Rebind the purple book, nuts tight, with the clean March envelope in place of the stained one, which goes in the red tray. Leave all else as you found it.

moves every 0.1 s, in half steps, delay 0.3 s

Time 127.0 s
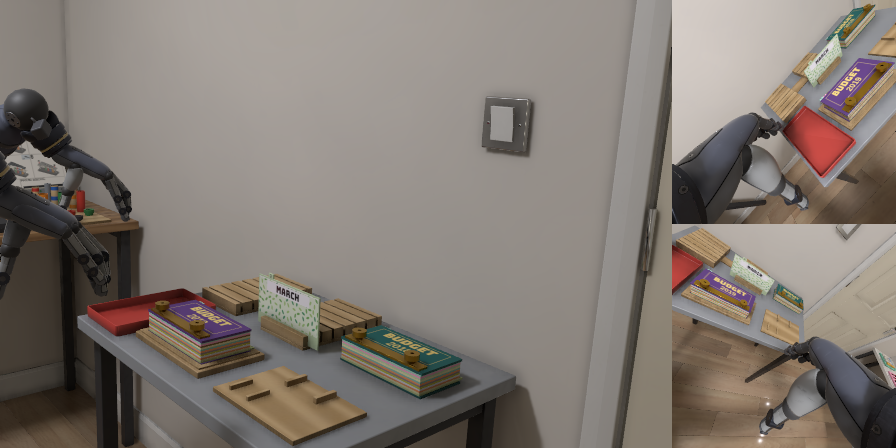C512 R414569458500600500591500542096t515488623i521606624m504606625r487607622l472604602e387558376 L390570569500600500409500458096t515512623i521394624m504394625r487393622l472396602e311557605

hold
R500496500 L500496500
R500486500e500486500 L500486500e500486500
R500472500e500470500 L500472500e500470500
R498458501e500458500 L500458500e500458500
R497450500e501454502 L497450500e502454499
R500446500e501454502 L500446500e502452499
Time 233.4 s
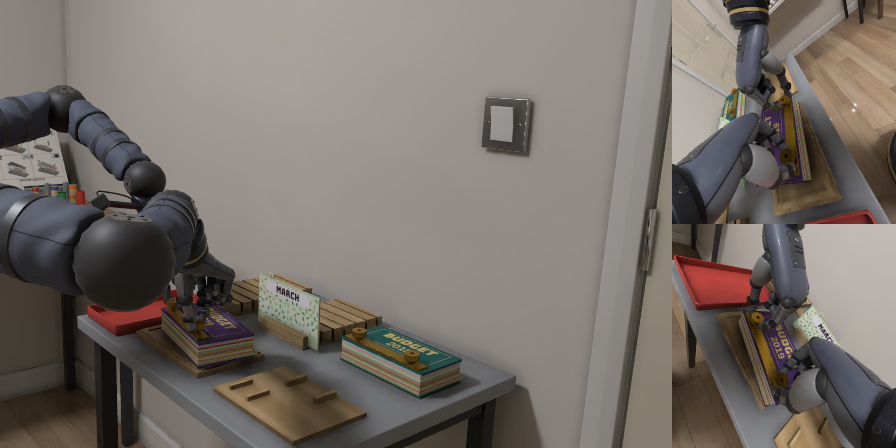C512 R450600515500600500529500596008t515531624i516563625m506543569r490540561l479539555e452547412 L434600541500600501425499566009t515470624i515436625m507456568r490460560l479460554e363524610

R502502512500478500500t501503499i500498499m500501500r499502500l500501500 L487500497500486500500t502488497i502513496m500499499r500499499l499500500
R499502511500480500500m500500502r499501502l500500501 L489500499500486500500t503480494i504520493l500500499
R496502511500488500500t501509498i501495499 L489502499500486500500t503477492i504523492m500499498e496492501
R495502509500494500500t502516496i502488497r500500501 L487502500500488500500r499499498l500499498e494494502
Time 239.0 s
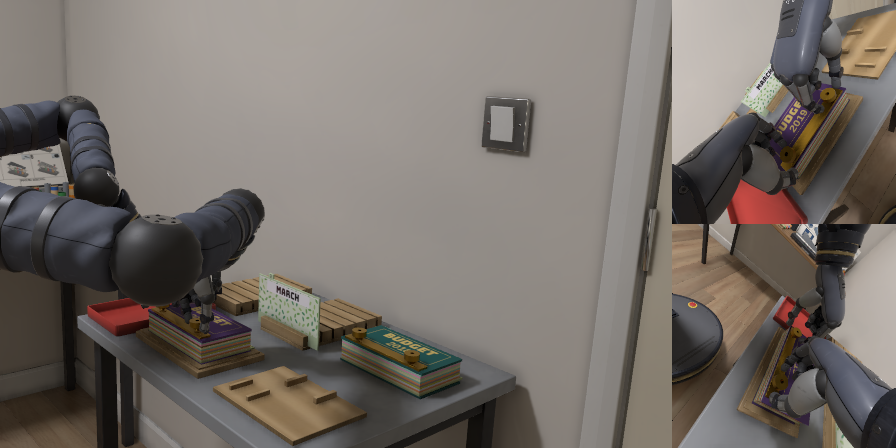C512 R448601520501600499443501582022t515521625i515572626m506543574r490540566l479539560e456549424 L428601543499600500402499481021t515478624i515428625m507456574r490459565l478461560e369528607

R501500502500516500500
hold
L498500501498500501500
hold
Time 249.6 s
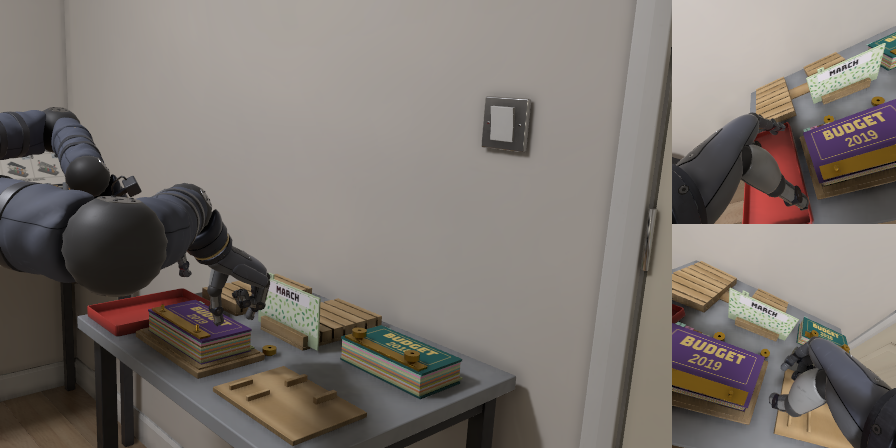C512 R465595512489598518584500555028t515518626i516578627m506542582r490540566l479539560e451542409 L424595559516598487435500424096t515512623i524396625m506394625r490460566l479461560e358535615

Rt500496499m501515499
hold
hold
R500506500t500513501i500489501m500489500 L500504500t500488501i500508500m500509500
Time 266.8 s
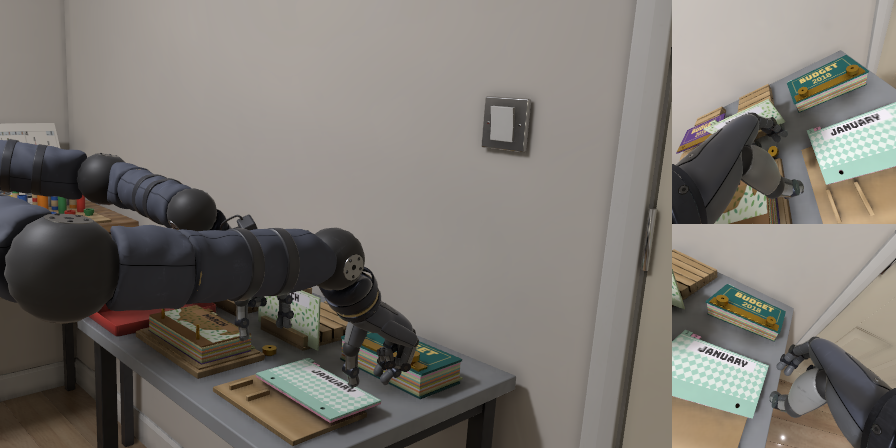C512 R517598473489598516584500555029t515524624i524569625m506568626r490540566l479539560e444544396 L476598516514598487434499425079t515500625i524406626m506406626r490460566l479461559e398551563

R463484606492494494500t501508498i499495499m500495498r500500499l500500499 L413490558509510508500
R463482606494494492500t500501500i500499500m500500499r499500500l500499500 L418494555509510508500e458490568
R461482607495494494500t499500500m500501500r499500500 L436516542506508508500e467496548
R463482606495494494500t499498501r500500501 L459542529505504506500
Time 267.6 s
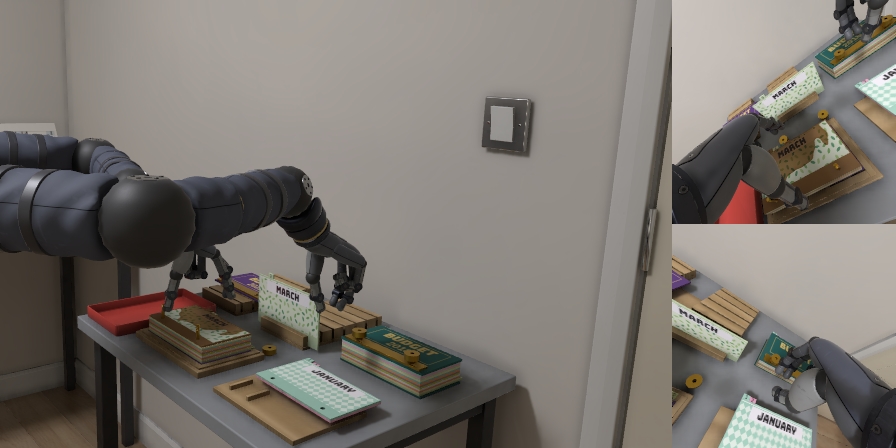C512 R501588520499600506578498562018t515530624i524563625m506563625r490540566l479538560e457538425 L446600537505600497425502434096t515513623i524394624m506394625r490460566l479461559e384549592

R476504569496496495500e504492564
R487524537499498496500r500500499e501506533
R495528512
hold
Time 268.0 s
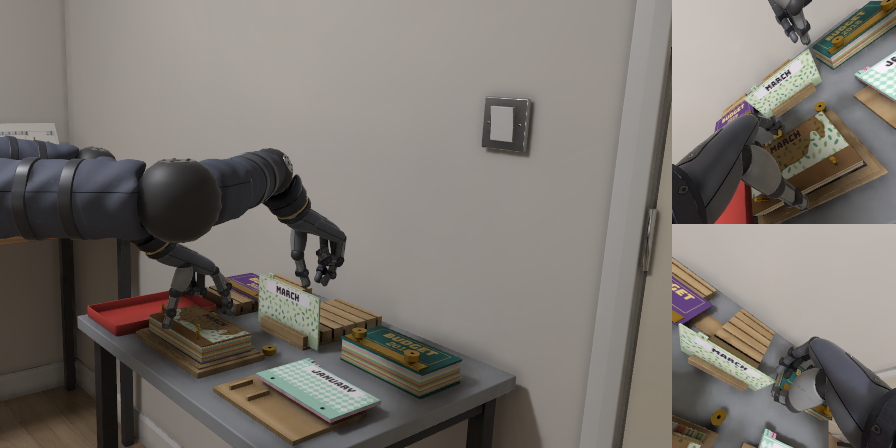C512 R494586539503600502576497565018t515530624i524563625m506564625r490540567l479539560e459536443 L446605537505600497425501434096t515513623i524394624m506394625r490460566l479461559e384552592

hold
hold
hold
hold
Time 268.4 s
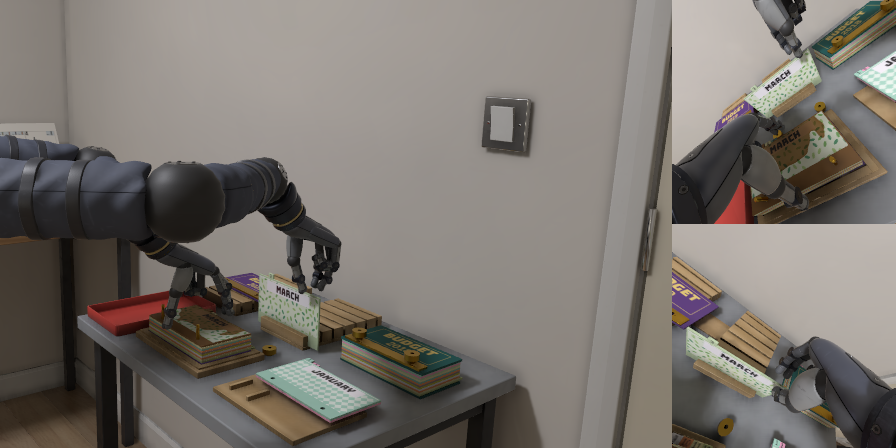C512 R494590541504600502576496565018t515530624i524563625m506564625r490540566l479539560e459537444 L446605537504600497425501434096t515513623i524394624m506394625r490460566l479461559e384552592

hold
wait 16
R503514500501500502500 L500506500
R503528500503498503500 L500512500
R506534501504496505500 L500516500
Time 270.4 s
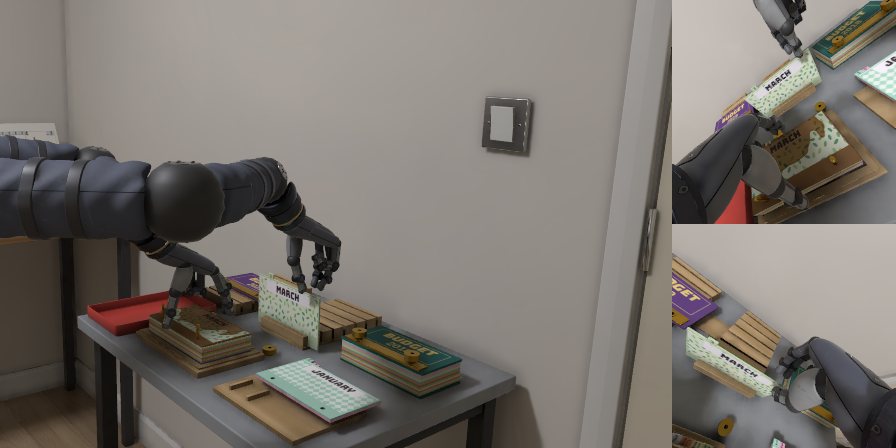C512 R494590541504600502576496565018t515530624i524563625m506564625r490540566l479539560e459537444 L446605537504600497425501434096t515513623i524394624m506394625r490460566l479461559e384552592

R506528501 L501514502
R503518500 L501508502500502500500
hold
hold
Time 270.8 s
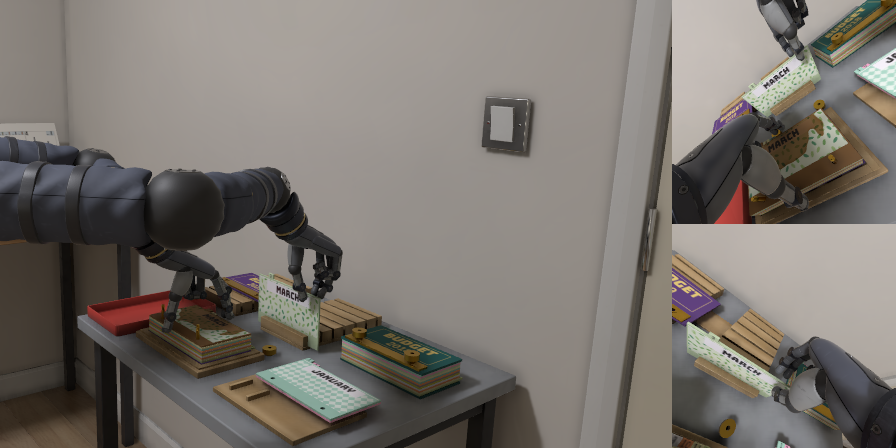C512 R495594541502600503575497566018t515530624i524563625m506564625r490540566l479539560e459540444 L446607537504600497425501434096t515513623i524394624m506394625r490460566l479461559e384553592

R497500500501500502500t500505500i500496500m500496500
Ri500495500m500495500
Rt500505500i500495500m500495500
R500498500t500505500i500495500m500495500
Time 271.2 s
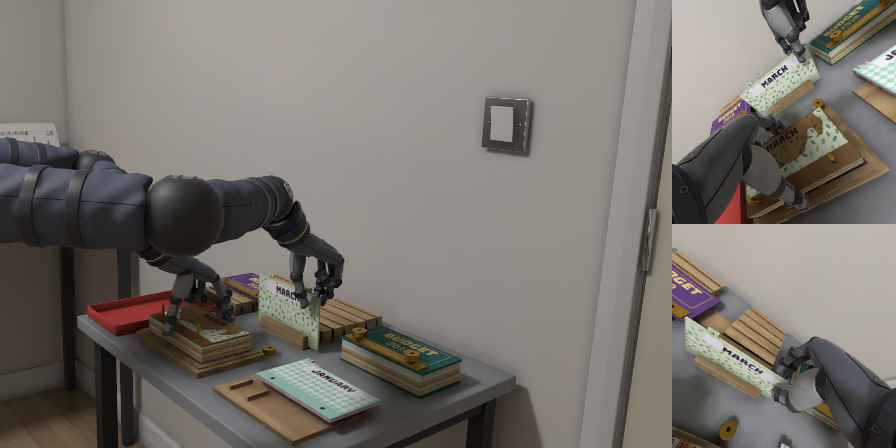C512 R495597541501600504575497566018t515530624i524563625m506563625r490540566l479539560e459542444 L446608538504600497425501434096t515513623i524394624m506394625r490460566l479461559e383554592

Rt500505500i500495500m500495500
Rt500505500i500495500m500495500
Rt500505500i500495500m500495500
Rt500505498i499498499m500498499
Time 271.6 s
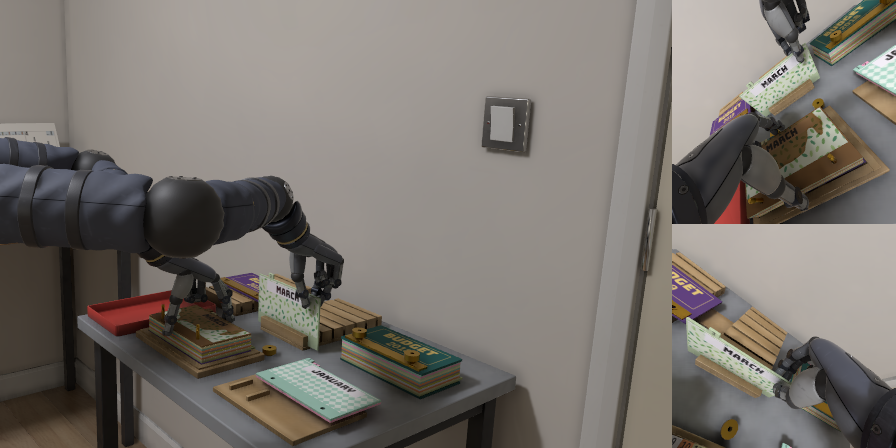C512 R495597541500600504575497566005t515537625i524557626m506557625r490540566l479539560e459542444 L446608538504600497425501434096t515513623i524394624m506394625r490460566l479461559e383554592

Rt501513494i498494497m499495496r500500498l500500498
Rt502521490i498491495m499492494r500500497l501500497
Rt503522490i498490495m499490494r500500497
R500500500t503521491m499491495r500500497l501501497 L499500498
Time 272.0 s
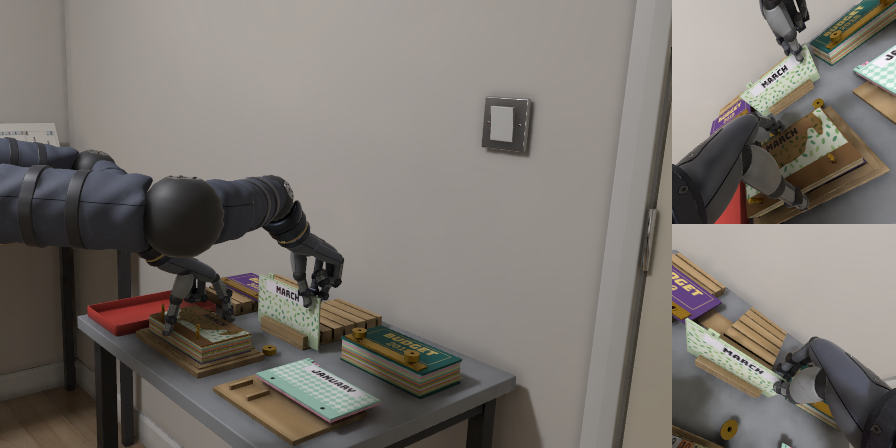C512 R495597541501600504575497566000t515539625i524554626m506554626r490540566l478539560e459542444 L446608537504600497425501434096t515513623i524394624m506394625r490460566l479461559e383554592

Ri497490496r500500497
Rr500500497l500500498
Rr500500497l500500498
Lt500491502i500506501m500504500
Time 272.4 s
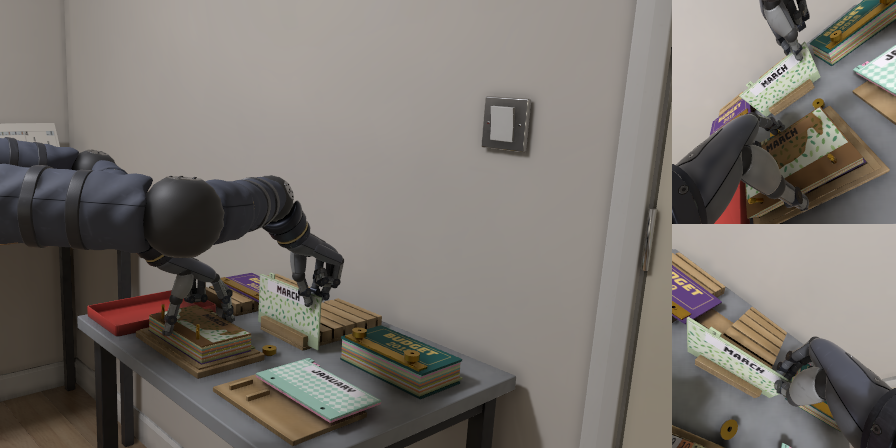C512 R495597541501600504575497566000t515541624i524553625m505554624r490540562l479540556e459542444 L446608537504600497425501434096t515513623i524394624m506393625r490460566l479461559e383554592

Rr500501497l500501498 Li500508501m500505500
Lt500493501m500505500
Lt500499500i500501500m500506500
Rr500501499l500501498 Li500501501m500506501
Lt500493502i500505502m500502501r500500499
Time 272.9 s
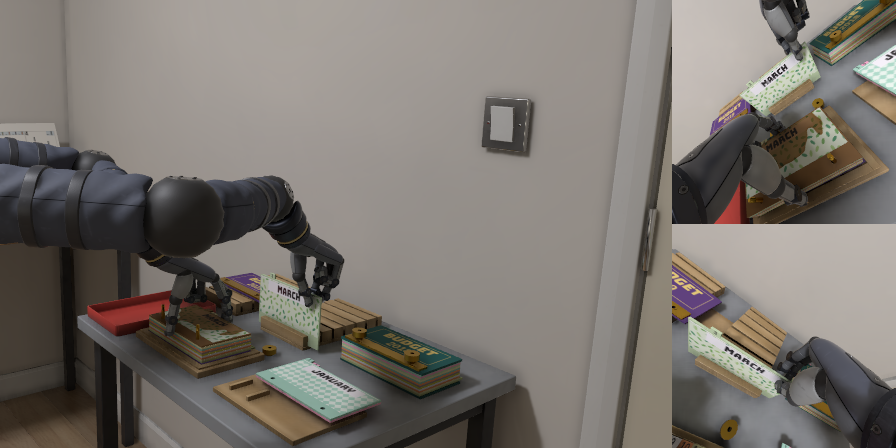C512 R495597541500600504575497566000t515541624i523554625m505554624r490541558l478541553e459542444 L446608537504600497425501434095t515507624i524399625m506396625r490460566l479461559e383554592

Lt500490502i499507501m500502501r500500497l500500497
Rt502520492i498489496r499501499 L500500500
L500498500m500503500r500500497
L500494500r500500497l500500498
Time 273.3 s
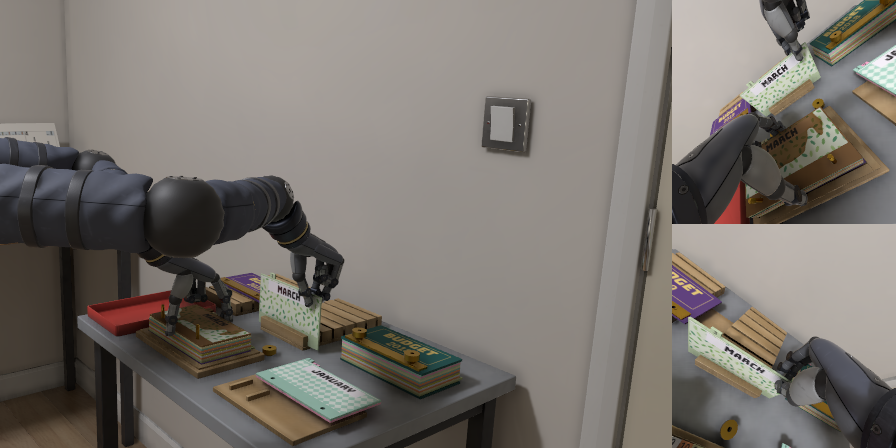C512 R495597541500600504575497566000t515541624i523554625m505554624r490542557l478542551e459542444 L446608537505600497425502434094t515507624i524399625m506398625r490460566l479461559e384554592

L500490500l500500498
L500490500r500500497l500499498
hold
hold
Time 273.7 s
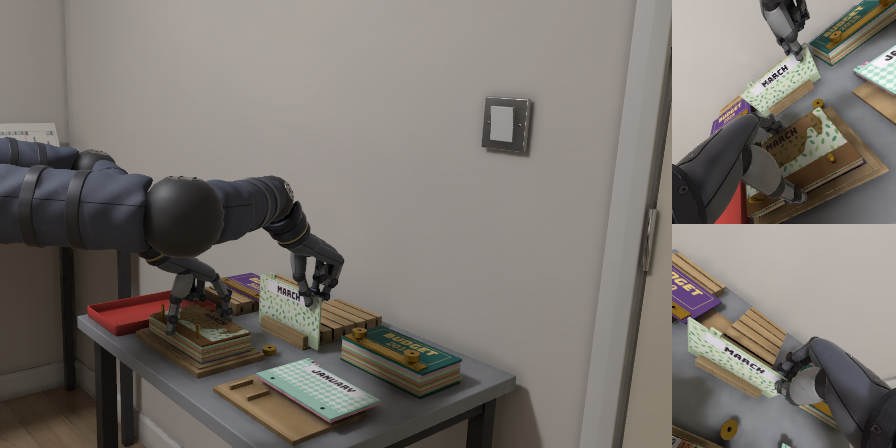C512 R495597541500600504575497566000t514541624i523553625m505554624r490542556l478542551e459542444 L446608537504600497425501434092t515506624i523399625m506398625r490460562l479461556e384553592

Lr499499499l500499498
Lt500489502i500508502m500504501l500499499
L498504501t501475502i500515502m500510500r500498500
L498508501t501472502m500512500r500499500
L500508500t500490502i499505501m500504500
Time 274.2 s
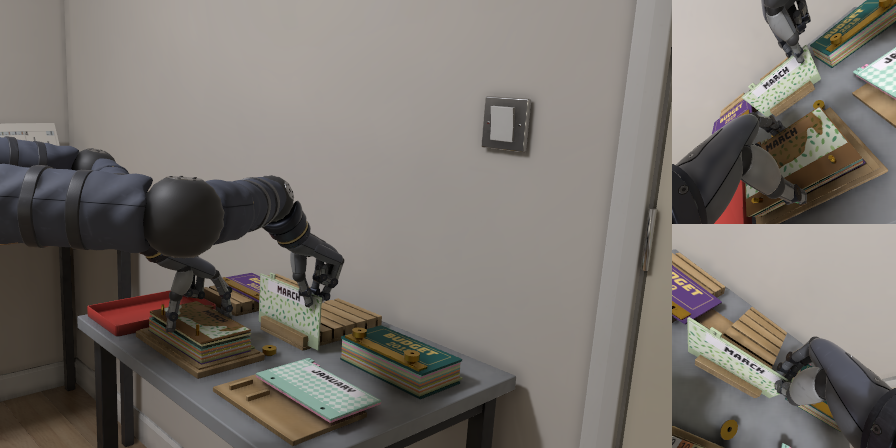C512 R495597541500600505575497566000t514541624i523553625m505554624r490542556l478542551e459542444 L446607537504600497425501434092t515506624i524399625m506399625r490459559l478459553e384553592

Lt500501500i499499500m500498500r500501500
Lt500503500i499497500m500496500
Lt500503499i500496500m500496500
Lt500503499i500496500m500496500
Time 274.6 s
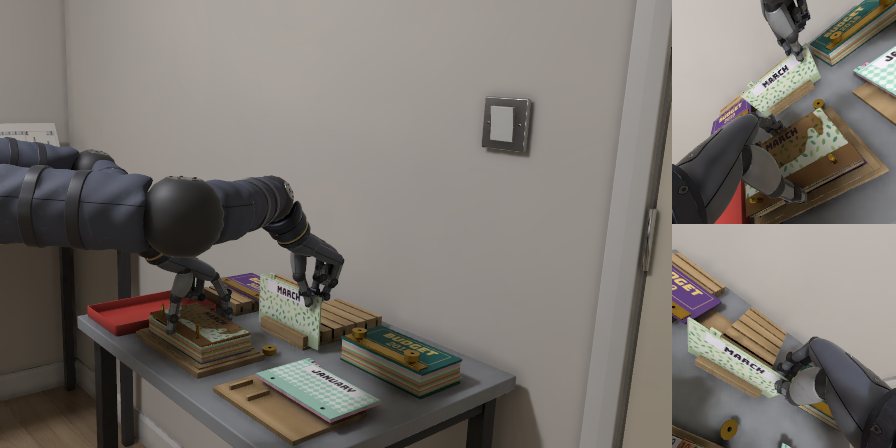C512 R495597541500600505575497566000t514541624i523553625m505554624r490542556l478542551e459542444 L446608537504600497425501434091t515506624i524400625m506400625r490458559l478459553e383554592

Lt500503499i500496499r500500502l500500502
Li500499500r500501504
Ri497488494m501491496r500501500 Lr500501504l501502503
Lr500500504l501502503
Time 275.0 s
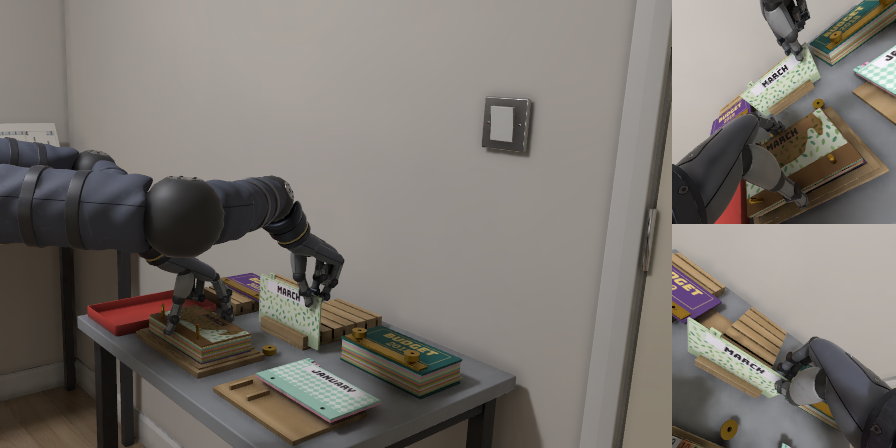C512 R495597541500600505575497566000t514541624i523553625m505554624r490542556l478542551e459542444 L446608537504600497425501434096t515510623i524394624m506395625r490459559l478459553e383554592

Lr500500502
Lr500500502l500500502
L500498500l500500502
Rt502520491i499489495m498492496 L500490500r500500501
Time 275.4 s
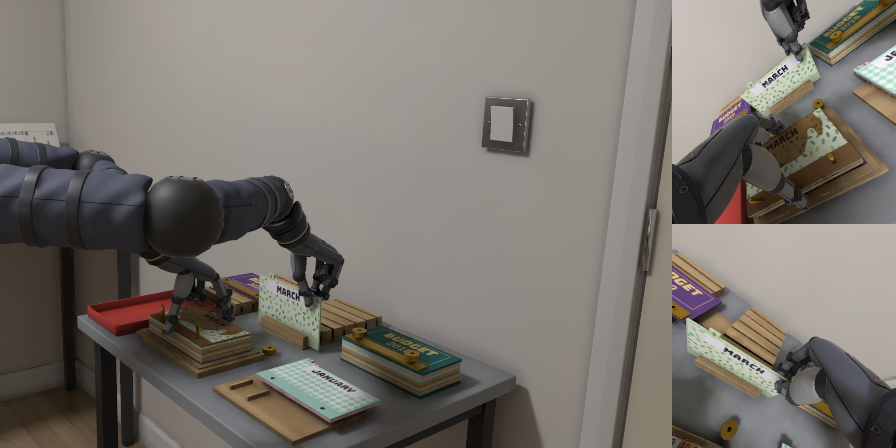C512 R495597541500600505575497566000t514541624i522553625m507553625r490543556l478542551e459542444 L446608537504600497425501434096t515512623i523394624m506394625r490460564l479461557e383554592

L500480500e504484499
L498484501
hold
hold
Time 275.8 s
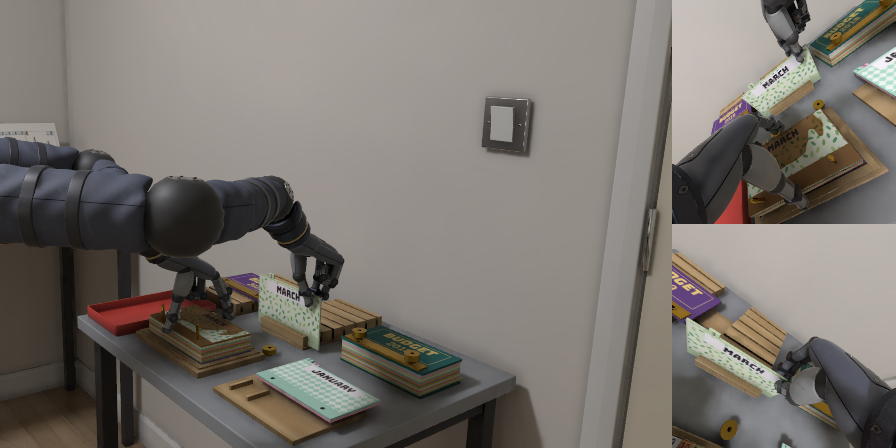C512 R495597541501600504575497566000t515541624i524553625m506554625r490543556l478542551e459542444 L446607537504600497425501434096t515512623i523394624m506394625r490460566l479461559e384553592

L500500500
hold
L500504500
L500510500
L500514500
L499514498
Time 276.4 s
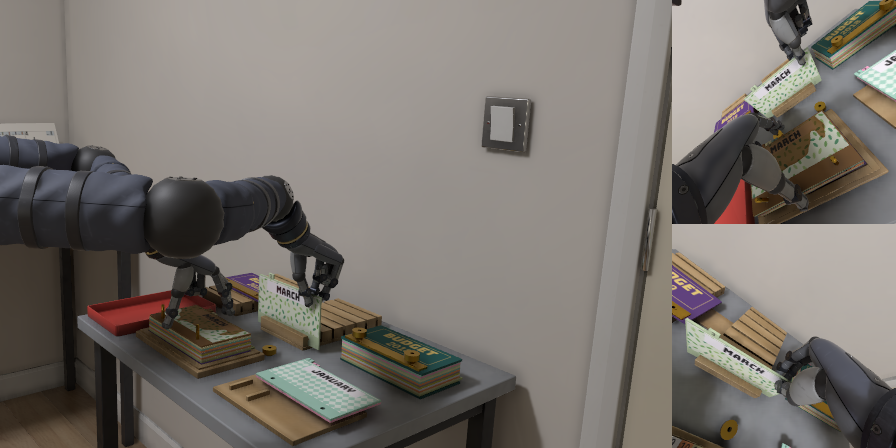C512 R495597541501600504575497566000t515541624i524553625m506554625r490543556l478542551e459542444 L446605537504600497425501434096t515512623i523394624m506394625r490460566l479461559e384551592

L499510498
hold
hold
Lt500495501i500506501m500503500
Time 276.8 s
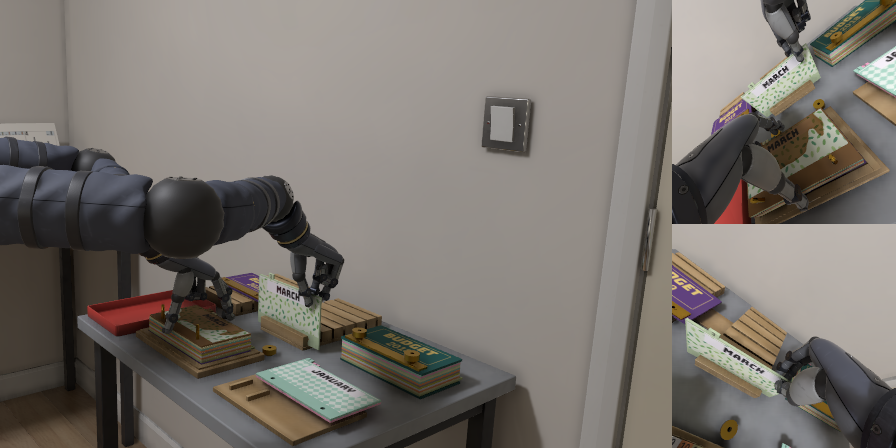C512 R495597541501600504575497566000t515541624i524553625m506554625r490543556l478542551e459542444 L446608537504600497425501434096t515512623i523394624m506394625r490460566l479461559e384553592

Lt500493501i500508501m500505500
Lt500493501i500507501m500505500
Lt501499501i500501500m500505500
L500500500m500506500
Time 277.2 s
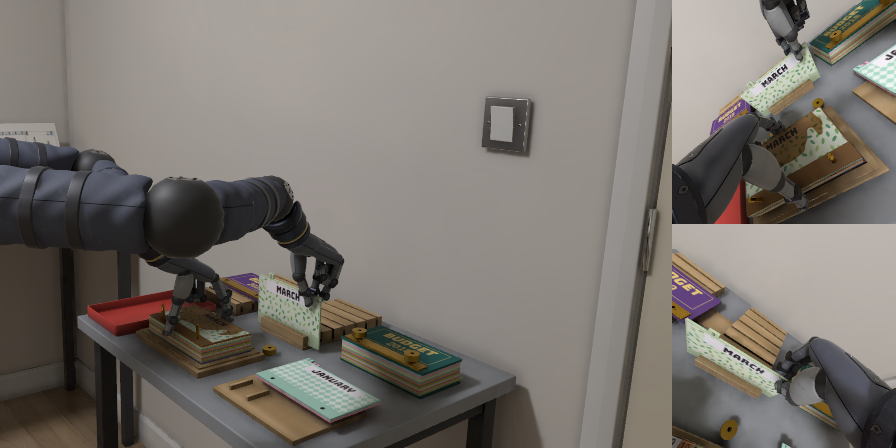C512 R495597541501600504575497566000t515541624i524553625m506554625r490543556l478542551e459542444 L446608537504600497425501434096t514510623i523398625m506395625r490460566l479461559e384553592

Lt500495502i500505501m500502500
Lt499492502i500507502m500502501r500500497l500500497
L499498498i500506501
L500496500i500506501m500503501r500500497l501500497
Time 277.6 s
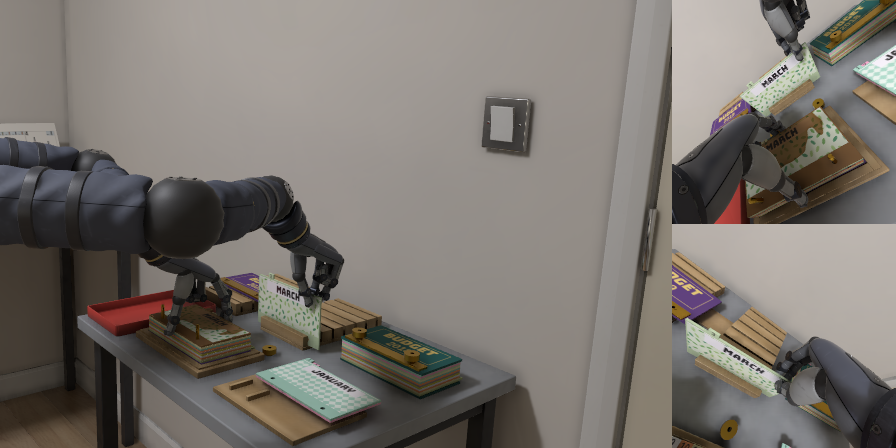C512 R495597541501600504575497566000t515541624i524553625m506554625r490543556l478542551e459542444 L446608537504600497425501434095t515509624i524399625m506399625r490460566l479461559e384553592

L500492500r500500497l501499498
L500490500r500500497l501499498
L500492500t501493502l500500498
hold
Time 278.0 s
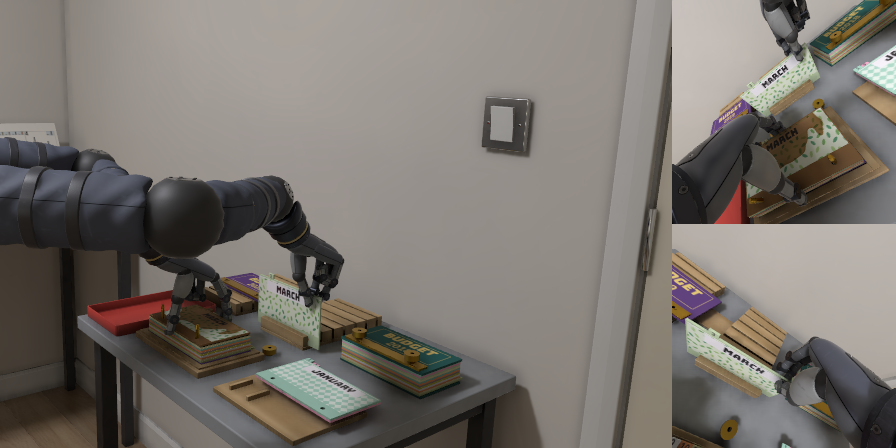C512 R495597541501600504575497566000t515541624i524553625m506554625r490543556l478542551e459542444 L446607537504600497425501434093t514508624i524400625m506399626r490460562l479461556e384553592

Lr500499499l500499498
hold
Rt503520492i496488495 Lt500491502i499506501
L497498500t500486503i499509502m500505500r499499499
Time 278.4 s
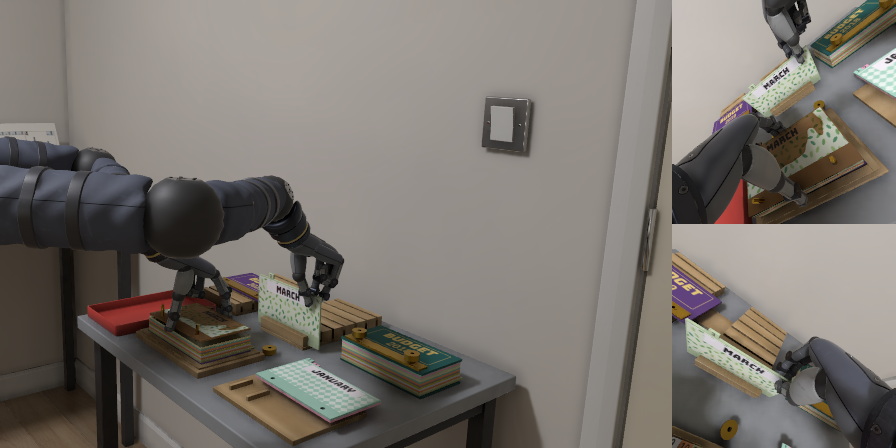C512 R495597541501600504575497566000t515541624i524553625m506554625r490543556l478542551e459542444 L446606537504600497425501434093t515508624i524401625m506400626r490460560l479460554e384552592

L497496500t500483503i499511502m500507500r499499498
L500488500l500499499
L500482500r500499498
L500478500
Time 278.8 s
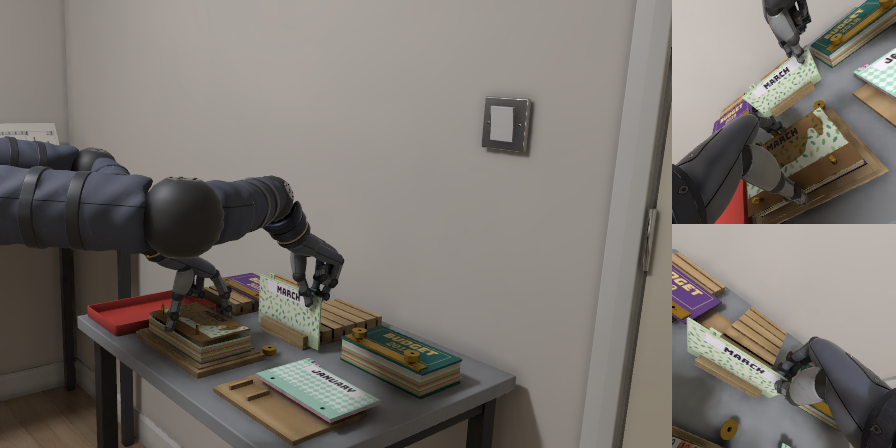C512 R495597541501600504575497566000t514541624i522553625m505553625r490543556l478542551e459542444 L446606537504600497425501434092t515507624i524401625m506400626r490459558l479459553e384552592

L500478500
L500478500
L500478500
L498486501t501490500m500504500r500499499l500500499
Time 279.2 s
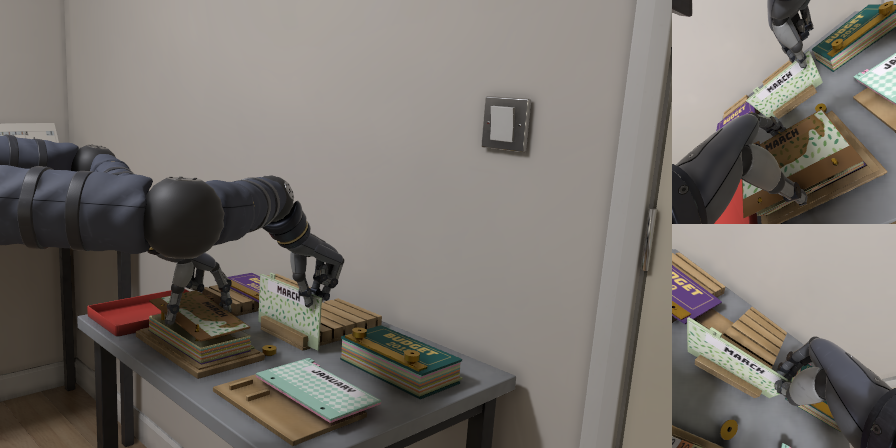C512 R495597541500600504575497566000t514541624i522553625m505554625r490543556l478542551e459542444 L446603537504600497425501434091t515507625i524401625m506401626r490458557l478458552e384551592

Lm500503500
L500500500t500513497i501492498m500496499r500502507l501502506
Lr500502507
Lm500495500
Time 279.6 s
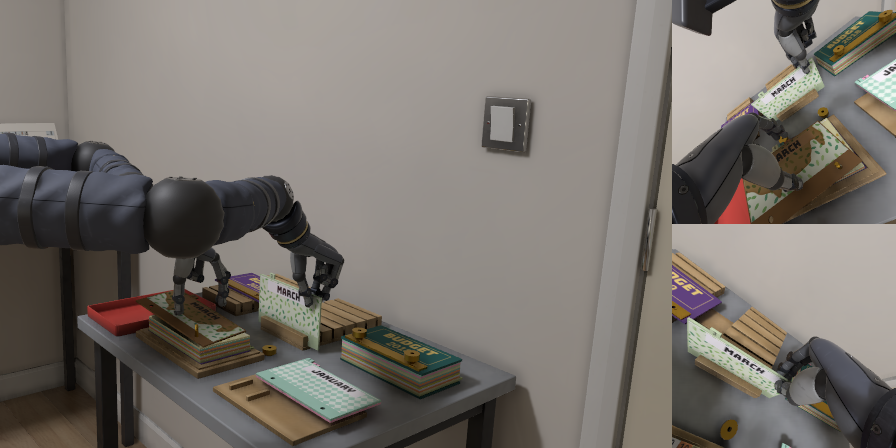C512 R495597541500600504575497566000t514541624i522553625m505553625r490543556l478542551e459542444 L446599537504600497425501434065t515489627i523411627m506407626r490457556l478458551e384549592

Lr500500502
L500498500t500507499i500494500m500494500r500500502l500500502
L500492497501498502500t500509499i500491499m500491500r500500502
L505492493503496503500r500500502
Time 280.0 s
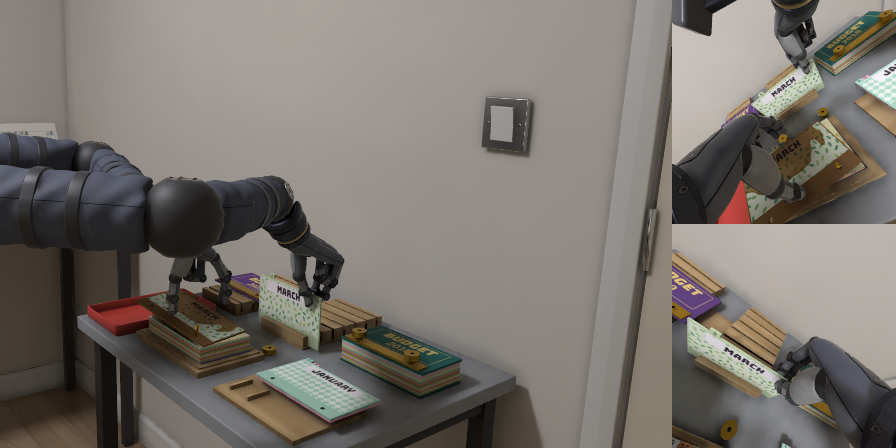C512 R495597541500600504575497566000t514541624i522553625m505553625r490543556l478542551e459542444 L446599537504600497425501434085t515503624i524403625m506402625r490459563l479460557e384549592

L510500484508490506500l500501501
L513510479510486510500
L515514474512484511500
L515514477513484513500
